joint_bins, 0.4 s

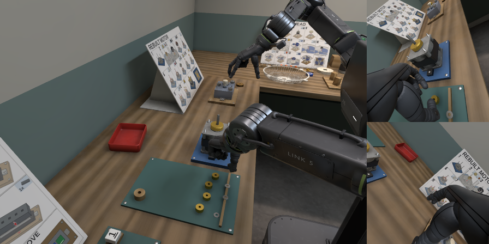R joints 132 47 -115 129 80 -65 75, 452 -118 173, 0 0 -100, 98 18 0, 81, tips 13 -11 103, 20 88 105, 6 90 105, -8 34 56, -18 33 50. L joints 117 77 -121 114 109 -49 -28, 457 273 66, 0 0 -100, -56 83 0, 12, tips 14 -22 90, 14 -57 92, 6 -36 62, -8 -34 55, -18 -32 50. Torso joints 640. Base. Camera 438 774 482, 23 -83 -51, -96 -27 2

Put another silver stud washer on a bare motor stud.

128 128 128 128 128 128 128 255 128 128 128 128 128 128 128 128 128 128 128 128 128 128 128 107 121 134 103 166 108 40 38 128 128 128 128 128 128 128 128 128 128 128 128 128 128 128 128 128 128 128
